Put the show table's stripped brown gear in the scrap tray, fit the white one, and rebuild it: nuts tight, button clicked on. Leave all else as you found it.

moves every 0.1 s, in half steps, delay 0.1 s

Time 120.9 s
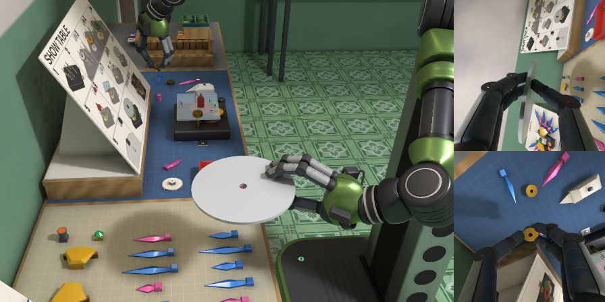C534 R449640563501600500594499467014t500484644i512515646m488514646e547556550 L521617400409483537484598507000t500509644i512493646m488494646e598563448

R494574517
R501556504
R504542499t500515494i500486494m500488496
R504526499500500502500t500505498i500495498m500496499
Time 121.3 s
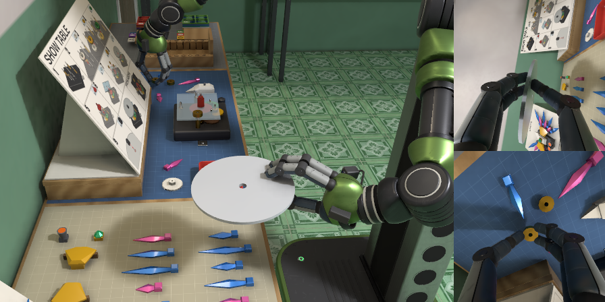C534 R447653568501600500594499466014t500484644i512515646m488514646e534550553 L521617401409483537484599507000t500509644i512493646m488494646e598563448

Rt500499500i500501500m500501500
Rt500498500i500502500m500502500
Rt500497500i500503500m500503500
Rt500497500i500504500m500504500
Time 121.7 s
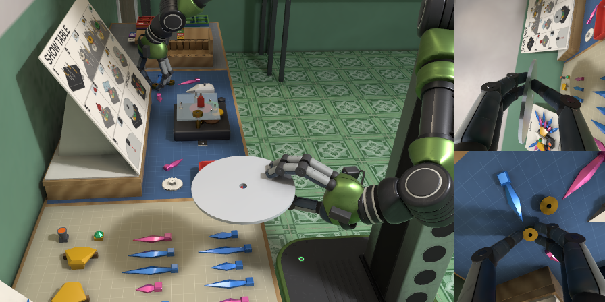C534 R447657568500600500594500466018t500481645i512517646m488516646e530547553 L521617401409483537484598507000t500509644i512493646m488494646e598563448

Rt500494500i500507500m500508500
Ri500508500m500509500
Ri500507500m500509500
Rt500498501i500505500
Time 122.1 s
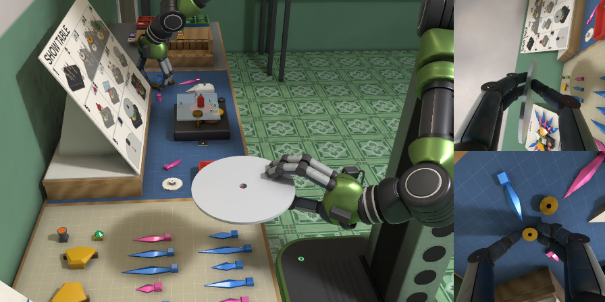C534 R447658568500600500594500466026t500477645i512521646m488520646e530547553 L521617401409483537484598507000t500509644i512493646m488494646e598563448

Ri500502500m500502500
Rt500505499i500495499m500494499
Rt500513496i500488498m500487498
Rt500519492i500483495m500483495
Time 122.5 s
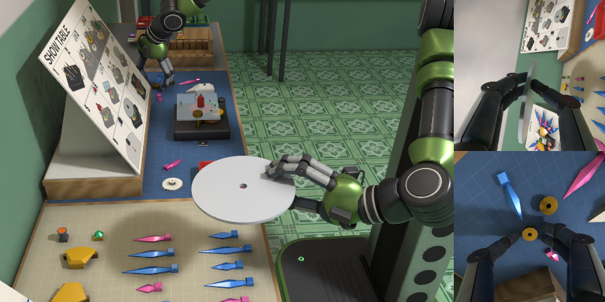C534 R447657568500600500594500466034t500475645i512527646m488527646e530547553 L522617400409483537484598507000t500509644i512493646m488494646e598563448

Rt500495501i500502501m500503501
Rt500489504i500506502
Rt500488504i500507502m500509502
Rt500495502m500504501
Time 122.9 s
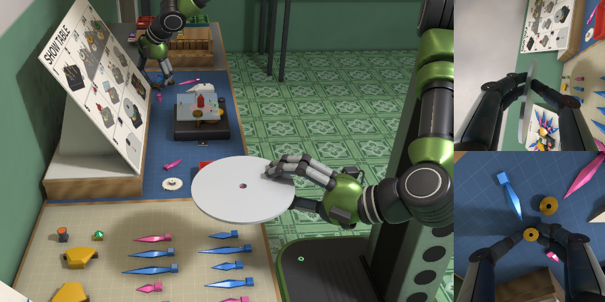C534 R447658568500600500594500466025t500479644i512521646m488521646e530547553 L521617401409483537484598507000t500509644i512493646m488494646e598563448

R502496498t500497501i500501501m500501501
R502482500500502500500i500499500m500499500
R502464498500506500500
R505442495500518500500t500501500
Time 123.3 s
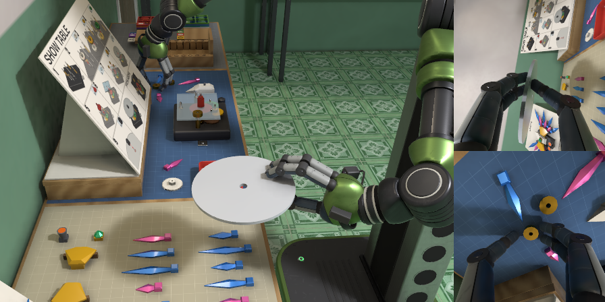C534 R447657568500600500594500466034t500474646i512525647m488525647e531547553 L521617400409483536484598507000t500509644i512493646m488494646e598563448

R509428490500532500500
R515420479500542500500t500501499
R522418468500546500500
R527426455500546500500
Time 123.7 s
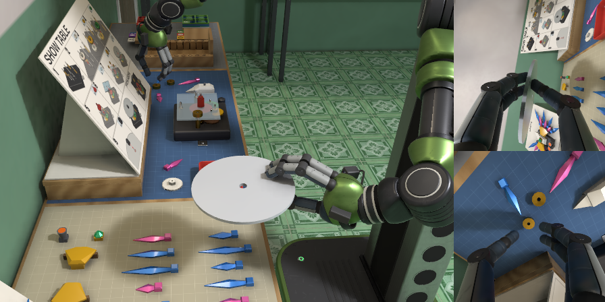C534 R448646566500600500588500453032t500474646i512524647m488524647e541554550 L522617401409483537484598507000t500509644i512493646m488494646e598563448

R532436442500546500500
R538450431500546500500
R542460425500546500500
R545472420500546498500
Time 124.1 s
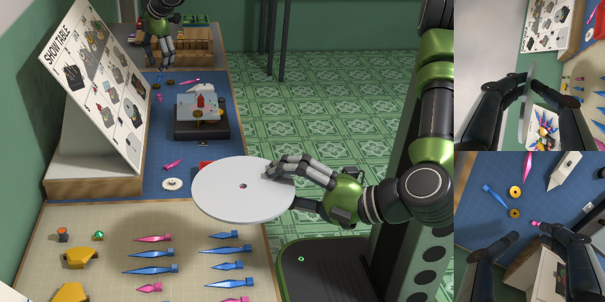C534 R452635557500600500572500431032t500475645i512524647m488524647e549557546 L521617400409483537484598507000t500509644i512493646m488494646e598563448

R545480418500546498500
R548488417500546498500
R545492418500546500500
R545496418500546500500
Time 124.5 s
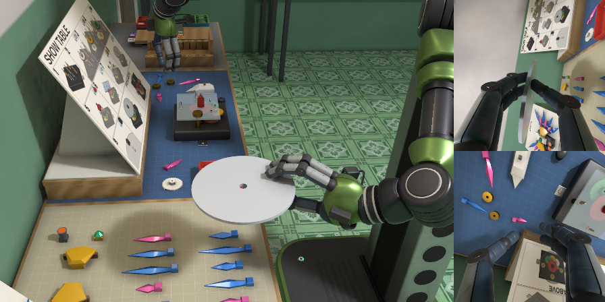C534 R460631544500600500552500414032t500475645i512524647m488524647e553559541 L521617400409483536484598507000t500509644i512493646m488494646e598563448

R546498416500546500500
R548498417500546498500
R548498417498546498500
R548498417498546498500
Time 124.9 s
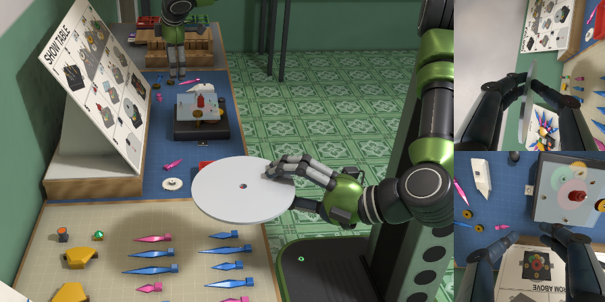C534 R467631530499600500527501404032t500475645i512524647m488524647e554559537 L521617400409483536484598507000t500509644i512493646m488494646e598563448

R548500417498546498500
R548500417500546500500
R545500418500546500500
R545500420500546500500
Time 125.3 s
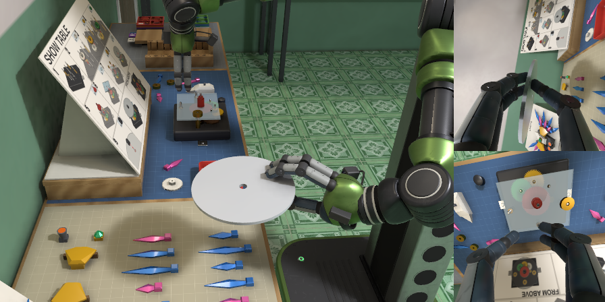C534 R475631515500600500500500400032t500475645i512524647m488524647e553558532 L521617400409483536484598507000t500509644i512493646m488494646e598563448

R544502424498546498500
R537510439498546498500
R527520455498546498500
R516528475498542500500
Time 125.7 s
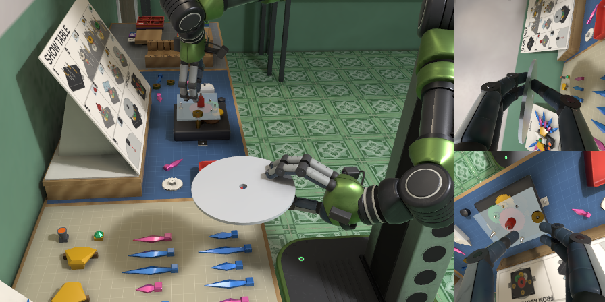C534 R481632504499600500477500403032t500475645i512524647m488524647e550556527 L521617400409483536484598507000t500509644i512493646m488494646e598563448

R509528488498536500500
R505520497498524500500
hold
hold
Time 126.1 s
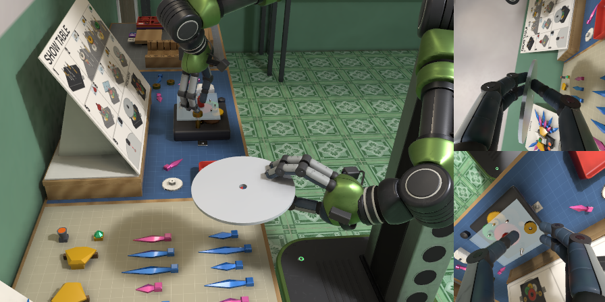C534 R484636499500600500454500411032t500475645i512524647m488524647e547554525 L521617400409483536484598507000t500509644i512493646m488494646e598563448

hold
hold
R502506500t500501500i500498500m500499500
R502514500t500506499i500494499m500495499
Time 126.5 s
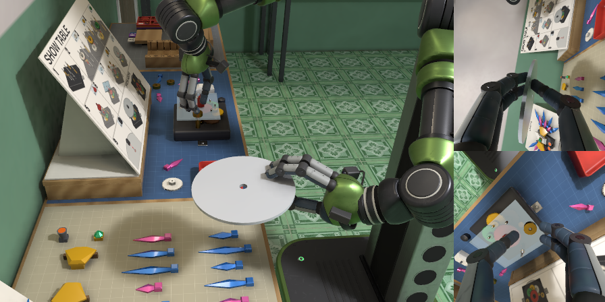C534 R484637499500600500452500412032t500475645i512524647m488524647e546553525 L522617400409483536484598507000t500509644i512493646m488494646e598563448

R502520500t500502500i500498500m500498500
R503522503t500500501i500501500m500500501
R502518502m500502500
R502514502t500499500m500501500
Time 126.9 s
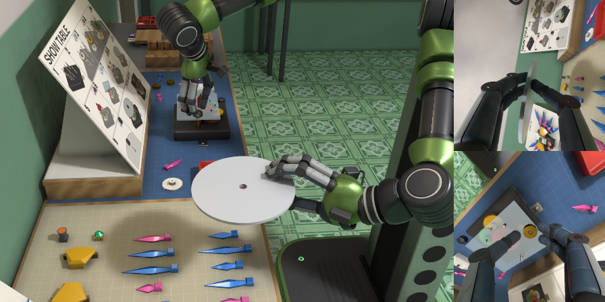C534 R484640499500600500452500412027t500477645i512521646m488522647e545553524 L521617400409483536484598507000t500509644i512493646m488494646e598563448

hold
hold
hold
Rt500504500i500496500m500496500
Ri500495500m500495500
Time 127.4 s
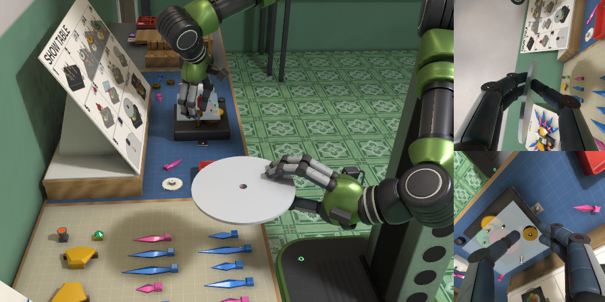C534 R484642499500600500452500412029t500476645i512523647m488523646e544552523 L521617400409483536484598507000t500509644i512493646m488494646e598563448

Rt500504500i500495500
Rt500504500i500495500m500495500
Rt500504500i500495500m500495500
Rt500499500i500499500m500495500
Rt500501500i500498500m500499500
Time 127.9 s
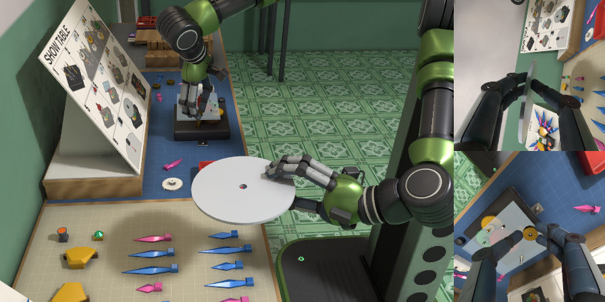C534 R484642499500600500452500412018t500481646i512517647m488516647e544552523 L521617400409483536484598507000t500509644i512493646m488494646e598563448

Rt500510496i500492497m500494497
R503500503t500518493i500486495m500488495
hold
Ri500487495
R502498500500492500500m500488496
R502498500500480500500i500486494m500487495
R500498500500454500500t500516493
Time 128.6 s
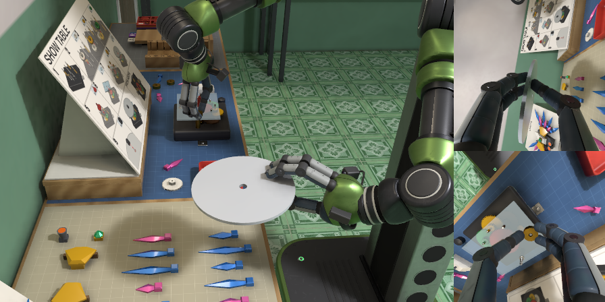C534 R484642499500600500454500411015t500484645i512516646m488515646e545552524 L521617400409483536484598507000t500509644i512493646m488494646e598563448

R500500500500426500500
R500500500500396500500t500517493m500486495
R500500500500376502500t500519491i500485494m500486494
R500498500502364502500t500521490i500484493m500484493
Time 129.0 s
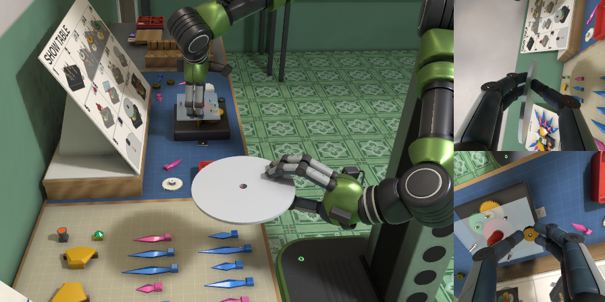C534 R484642499501600499487499401014t500483645i512515646m488515646e549555525 L521617400409483537484598507000t500509644i512493646m488494646e598563448

R500498500502358502500t500522490i500483493
R502498498502356502500t500521490
R502498498500356502500
R502498498500356502500
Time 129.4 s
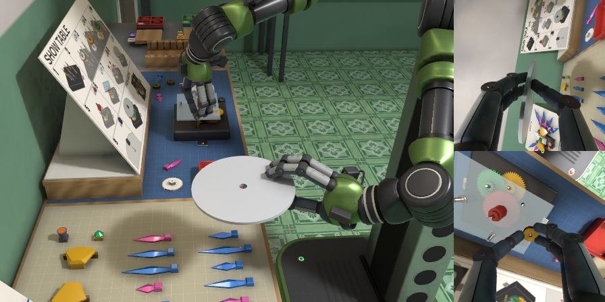C534 R483642499501600500569499428014t500483644i512515646m488515646e562560531 L521617400409483537484598507000t500509644i512493646m488494646e598563448

R502498498500358502500
R502498500499370504500
R502498500497388503500
R500496500497418503500
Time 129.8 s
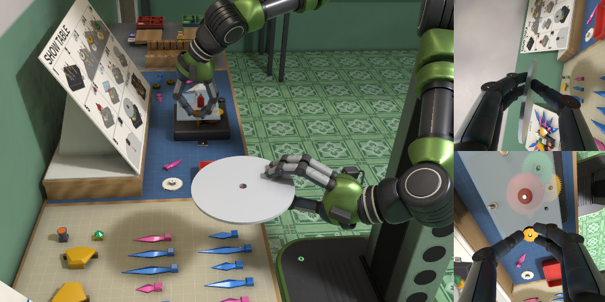C534 R483642499502600501600498498014t500483644i512514646m488514646e571563539 L521617400409483537484598507000t500509644i512493646m488494646e598563448

R500496500497448503500t500516493i500488495m500488495
R500496500498482502500t500506498i500496499m500496499
R500494500500510502500t500499500i500501500m500501500
R502494502500548500500t500498500i500501500m500502500
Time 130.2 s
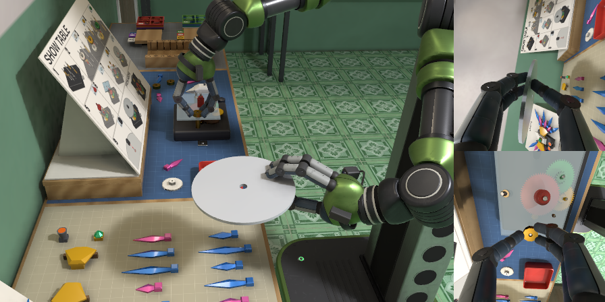C534 R483642498500600500597500526016t500483645i512516646m488516646e574563541 L522617400409483536484598507000t500509644i512493646m488494646e598563448

R502494502500580500500t500497500i500502500m500502500
R502496502500610500500t500497500i500502500m500502500
R502496502500628502500
R500498502502640502500
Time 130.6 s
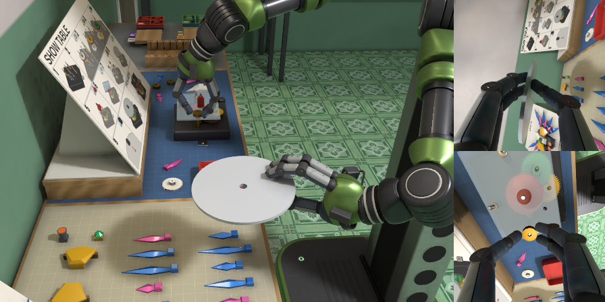C534 R484641499502600500598498480022t500479645i512518647m488518646e572563539 L522617400409483536484598507000t500509644i512493646m488494646e598563448

R500498502502644502500i500502500m500502500
R500496502502646500500i500503500m500502500
R503496503502646500500t500499500m500502500
R503496503502646498500m500502500
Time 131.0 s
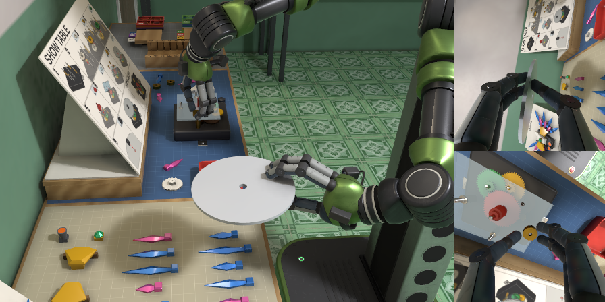C534 R483641499500600499552499415025t500478645i512520647m488520646e563560532 L521617400409483536484598507000t500509644i512493646m488494646e598563448

R505498503502644498500i500501500
R506500501501644496500
R506500501501642496500
R506500501501634496500t500499501
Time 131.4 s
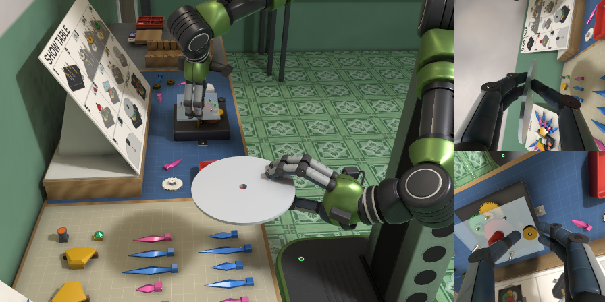C534 R483641499499600499472499404027t500477645i512522647m488522647e550555525 L521617400409483536484598507000t500509644i512493646m488494646e598563448

R503500503501620496500t500503501i500496500m500496500
R503500503498590498500t500504500i500495500m500495500
R504500501498558498500t500505500i500495500
R504500501498522498500t500506500i500495500m500495500
